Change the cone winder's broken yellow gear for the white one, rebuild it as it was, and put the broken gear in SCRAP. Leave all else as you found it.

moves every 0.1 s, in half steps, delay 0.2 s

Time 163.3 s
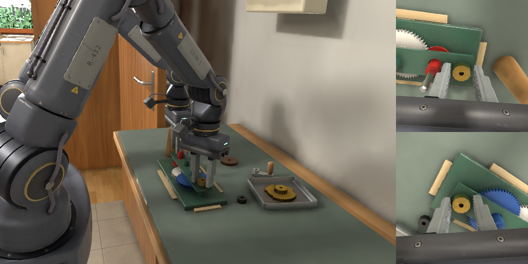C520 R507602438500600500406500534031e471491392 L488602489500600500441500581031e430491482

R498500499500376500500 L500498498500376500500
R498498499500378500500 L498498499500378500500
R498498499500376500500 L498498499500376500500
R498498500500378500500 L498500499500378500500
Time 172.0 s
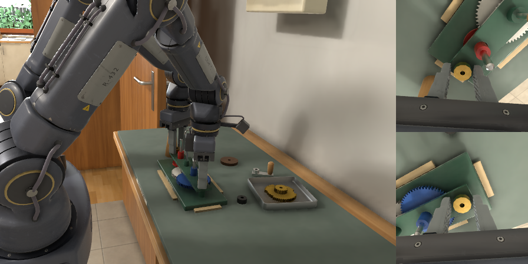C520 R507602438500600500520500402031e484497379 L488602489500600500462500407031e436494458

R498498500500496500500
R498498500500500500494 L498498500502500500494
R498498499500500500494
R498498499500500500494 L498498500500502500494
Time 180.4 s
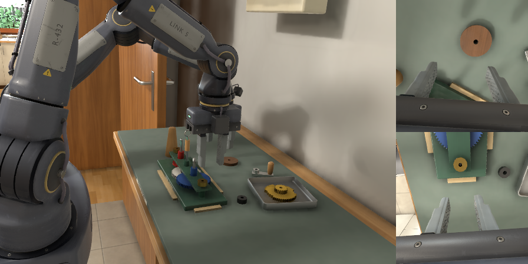C520 R512584427500600500585500552034e451485398 L524601498499600499580500440070e450517504

L518528506502482500500
R498498499 L509514502502490500500
hold
hold
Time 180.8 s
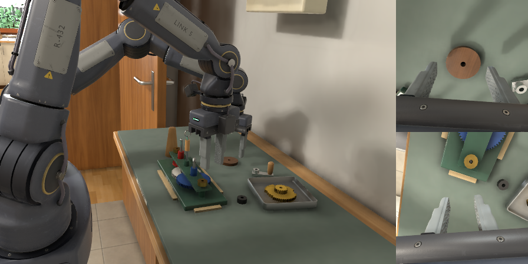C520 R512585426500600500572500570034e452484395 L529608499499600500588501452070e455523503

R498498499500500500500 L498498499500500498500
hold
hold
L498514499
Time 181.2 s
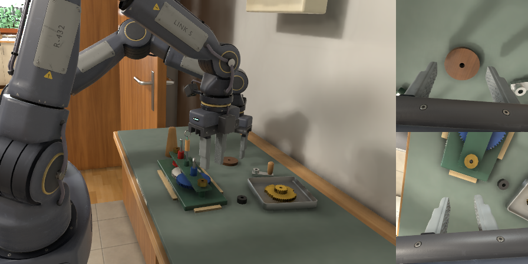C520 R512584426500600500572500570034e452484395 L529608499500600500588500452070e455523503

L498526499
L498530500
L498524500
L498514499
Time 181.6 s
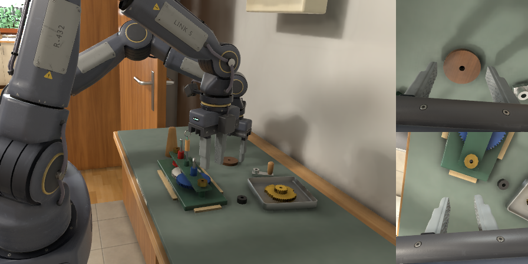C520 R512584426500600500572500570034e452484395 L529612499500600500588500452070e456525503

hold
hold
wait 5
L500498498500500500494
hold
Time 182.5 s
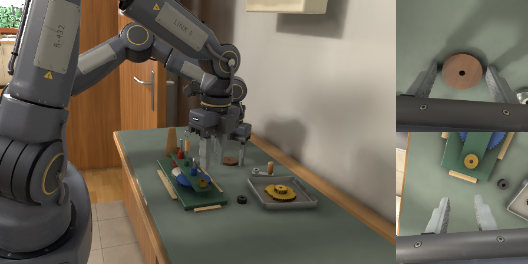C520 R512584426500600500572500570034e452484395 L529614499500600500588500452070e456526503

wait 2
L498498500500500500494
L498498500500500500494
L498498499500500500494
L498498499500500500494
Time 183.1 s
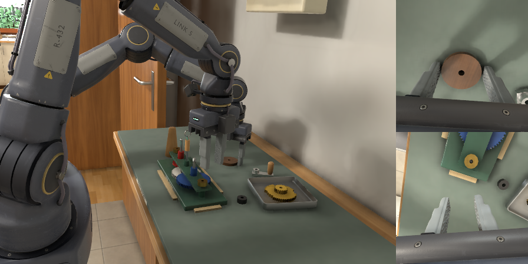C520 R512584426500600500572500570034e452484395 L529614499500600500588500452058e456526503

L498498499500500500494
hold
L498492499
L498482499500500500494
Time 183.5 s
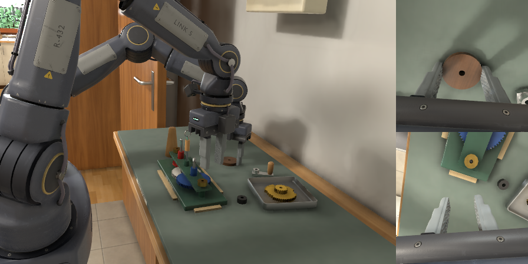C520 R512584426500600500572500570034e452484395 L529614499500600500588500452053e456526503

L490462494500492500500
L476442488500478500500
L455430476500466500500
L435428465500458500500
